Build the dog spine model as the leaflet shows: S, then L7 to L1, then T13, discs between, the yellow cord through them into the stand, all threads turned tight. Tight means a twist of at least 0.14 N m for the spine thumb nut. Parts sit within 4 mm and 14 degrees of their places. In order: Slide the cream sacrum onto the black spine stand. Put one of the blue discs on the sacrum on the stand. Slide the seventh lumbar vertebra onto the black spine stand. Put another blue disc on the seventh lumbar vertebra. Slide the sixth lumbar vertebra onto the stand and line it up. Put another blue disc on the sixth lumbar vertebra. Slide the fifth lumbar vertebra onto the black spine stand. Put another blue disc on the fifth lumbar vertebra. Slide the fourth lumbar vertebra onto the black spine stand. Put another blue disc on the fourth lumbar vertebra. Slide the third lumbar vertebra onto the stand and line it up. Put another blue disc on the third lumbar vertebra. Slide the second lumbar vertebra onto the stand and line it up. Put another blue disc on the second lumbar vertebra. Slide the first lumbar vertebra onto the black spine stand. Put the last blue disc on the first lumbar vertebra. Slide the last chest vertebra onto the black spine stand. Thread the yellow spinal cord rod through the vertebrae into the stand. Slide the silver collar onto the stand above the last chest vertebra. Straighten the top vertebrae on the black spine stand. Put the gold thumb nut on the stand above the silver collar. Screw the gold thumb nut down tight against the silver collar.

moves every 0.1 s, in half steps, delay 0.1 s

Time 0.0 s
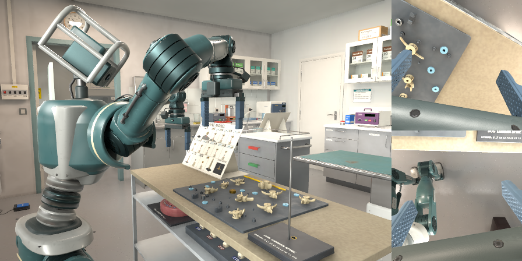C506 R517518440500600501571500430110e489484373 L479548532500600500430500571110e416504572

hold
R500494500 L500496500
R500482500e500482500 L500482500e500482500
R500466500e500464500 L500464500e500464500
R500452500e500454500 L500452500e500452500
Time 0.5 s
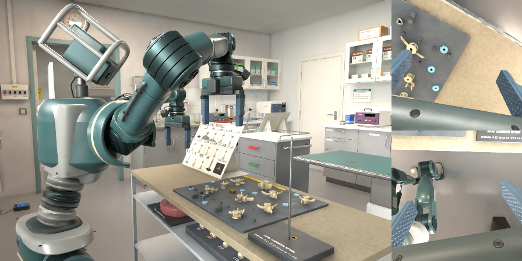C506 R518517440500600501571501430110e488482373 L479547532500600500430500571110e416503572

R500446500e500452503 L500448500e502452499
R500450500e498454501 L500450500e502454499
R500456500e500456500 L500454500e500456500
R500458500e500458500 L500458500e500458500
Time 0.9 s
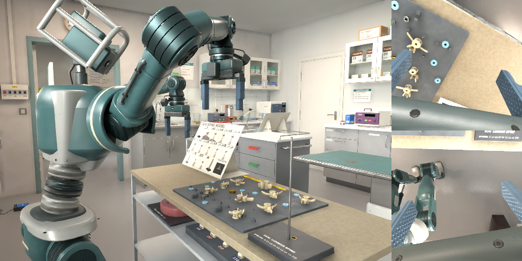C506 R517505440500600501571500430110e488472373 L479535532500600500430500571110e416493572

R500464500e502462499 L500464500e500462500
R500478500e502472496 L500478500e500470503
hold
hold
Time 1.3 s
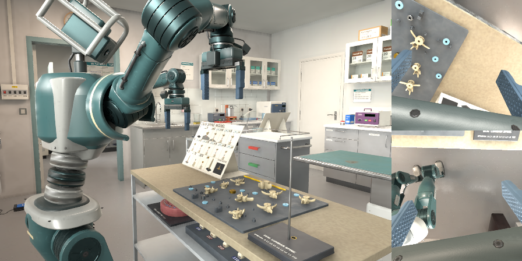C506 R517498440500600501571500430110e489464373 L479529532500600500430500571110e416484572

hold
hold
hold
B500499499
R500500500 B501496496
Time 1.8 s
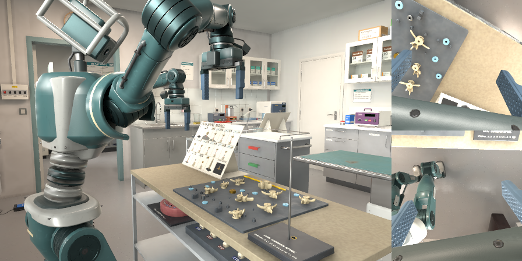C506 R517499440500600501571500430110e489464373 L479529532500600500430500571110e416484572

B501492492
B501487487
B502482483
B503478479
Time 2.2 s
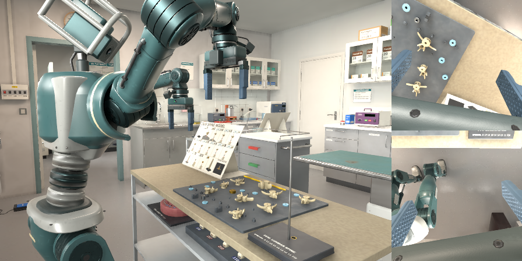C506 R519499436500600501570500428110e489464369 L483529529500600500431500573110e421484570

B503474475
B503471472
B503468468
B503466466
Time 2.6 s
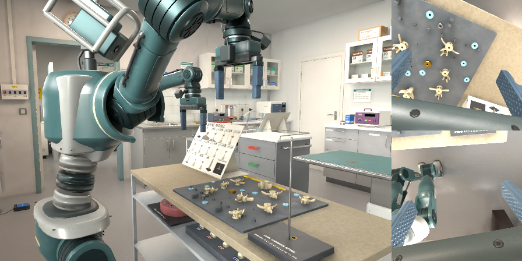C506 R526499419500600501564500423110e491464357 L498529514500600500438500578110e437484562

B504464464
B504462463
B504462463
B503461462
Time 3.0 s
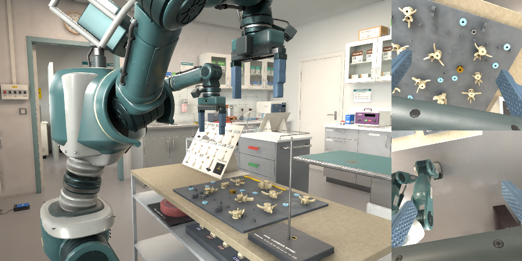C506 R533499396500600501555500416110e491464338 L515529493500600500446500584110e459484548

B504462462
B504462463
B504464465
B503465466
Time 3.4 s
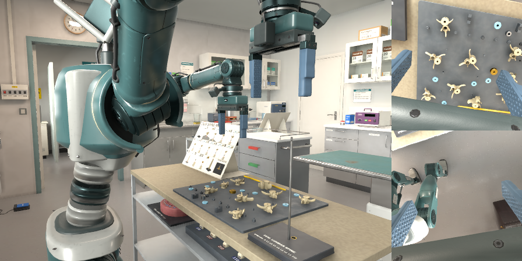C506 R537499371500600501545501411110e489464318 L530529470500600500456500590110e480484530

B503467468
B503470471
B503474474
B502478477
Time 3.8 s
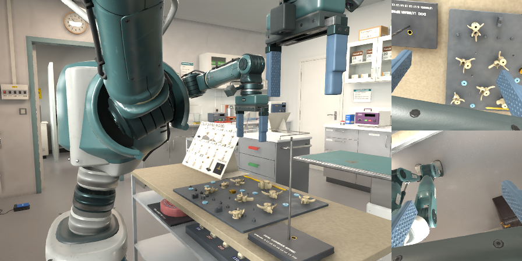C506 R539499350500600501537501407110e486464302 L541529450500600500464500593110e497484514

B502481481
B502485486
B502490491
B501495495
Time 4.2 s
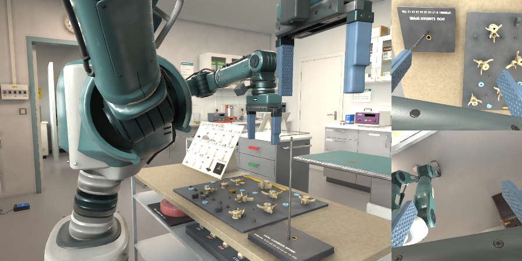C506 R539499339500600501532501405110e483464292 L546529438500600500469500595110e507484503

hold
hold
hold
hold
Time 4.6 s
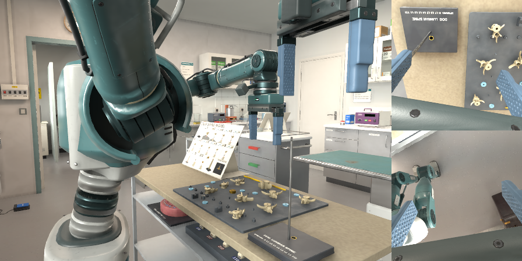C506 R539499338500600501532500405110e482464291 L546529437500600500470500595110e508484501

hold
hold
L504500499500500497500
L512500498498500494500
L520502497497500490500
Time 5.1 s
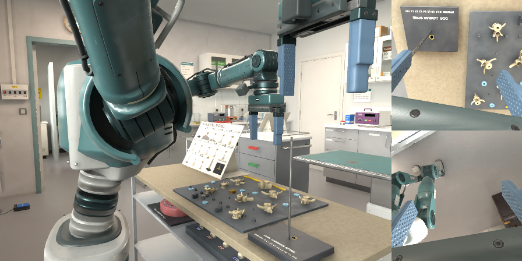C506 R539499338500600501532500405110e482464291 L547529437502600500470501595110e508484501

L527502496496500485500
L536500494497500480500e495492504
L546496494494500474500e494488505
L555492492493502469500e495490504
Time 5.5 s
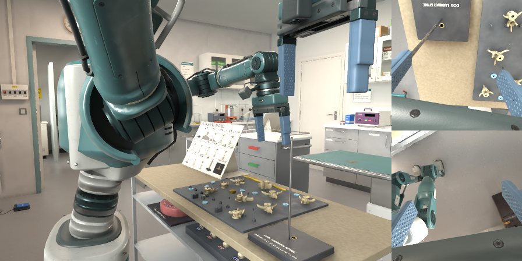C506 R539499338500600501532500405110e482464291 L553529436513599497471507595110e508484502

L568486489492502465500e493492508
L575480488490504459500e493490508
L580472487489506455500e492490509
L581462486490508449500e492490509
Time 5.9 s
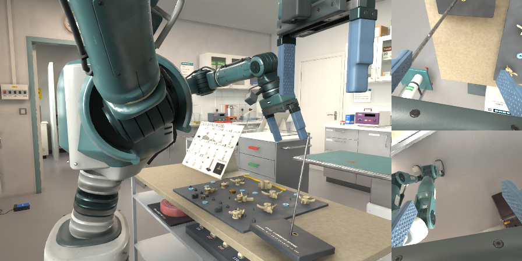C506 R539498338500600501532500405110e482464291 L566526434537593491478519596110e507482503

L580456485492512448500e492490509
L572448481493520447500e490488510
L564438477496524444500e489488512
L554428472497530441500e489488512
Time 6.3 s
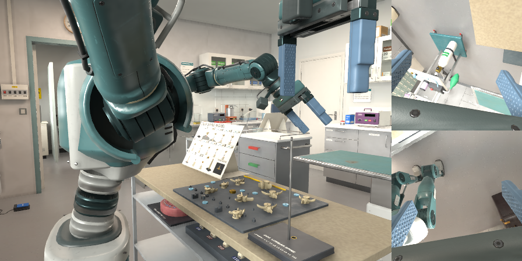C506 R539499338500600501532500405110e482464291 L582517430566572479498529596110e505480505

L542424463499534442500e489490512
L527422457504540441500e488486510
L508426453506546441500e486486511
L489430448511550443500e486488514
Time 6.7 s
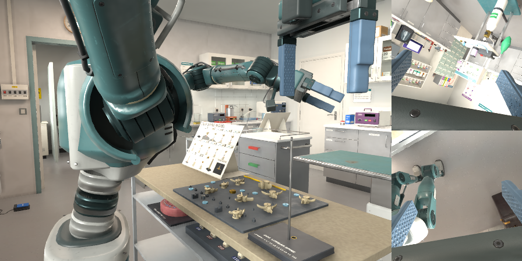C506 R539499338500600501532500405110e482464291 L589501422582541459535521591110e503477507

L470440447516554443500e486488514
L458444457522554444500e481488518
L454450478526550443500e477494526
L456456499529542443500e474496531
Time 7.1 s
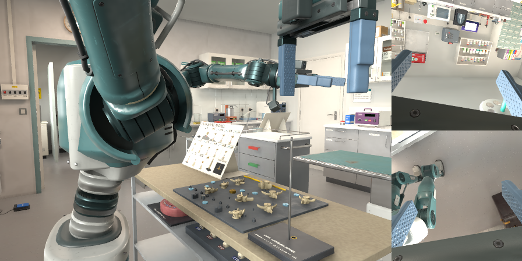C506 R539499338500600501532501405110e482464291 L583489412572515432570488571110e499474510

L457468514534536447500
L455484521540534450500
L454500526544532452500
L455518533549530456500e467500532
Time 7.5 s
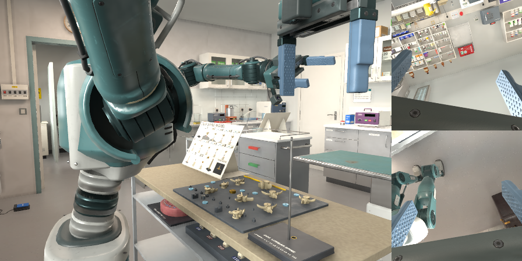C506 R539499338500600501532500405110e482464291 L573483415555511417573445542110e493473516

L458534541554528459500e468504531
L464546552556524465500e467504529
L472556564561522467500e466500528
L479562576563518473500e467502526
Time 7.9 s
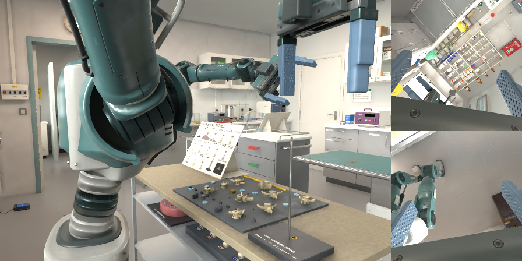C506 R539499338500600501532501405110e482464291 L565490424545526415559419506110e486473523

L488564587564512477500e468502523
L494564597563508480500e468504523
L498560607565504482500e468502521
L502554614563500486500e469502519
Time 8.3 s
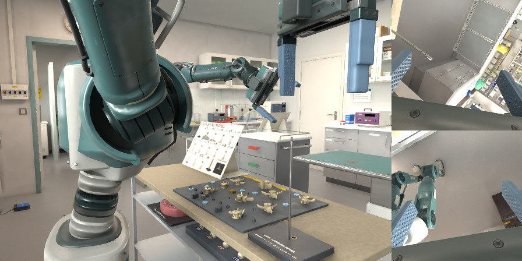C506 R539498338500600501532501405110e482464291 L562505445545558432540419457110e479474528

L504546623562496488500e468502518
L506536629561494490500e470504517
L505526627557490491500e471504515
L503516626553486493500e473504514
